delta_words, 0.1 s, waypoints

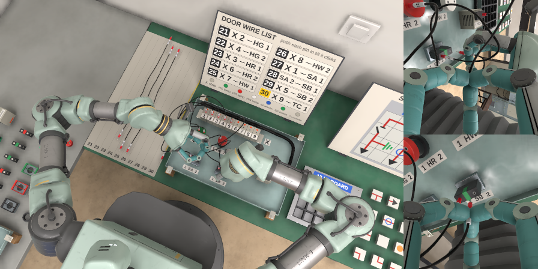R 81 1075 182, -14 99 6, 10 8 -99, 0, tips 0 -10 132, 6 3 132, -6 5 132. L 11 1009 231, 78 53 -34, 61 -77 19, 0, tips 0 5 133, 7 -5 134, -9 -6 130. Base. Camera 1196, 0 96 27, 100 0 0

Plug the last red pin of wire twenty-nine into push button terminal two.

R right 2 down 12 tipnear 2 tipright 2 open 1t500513490i484492484m518489484 L left 1 tipleft 1 open 1t500495496i494505495m501501500 B500501500
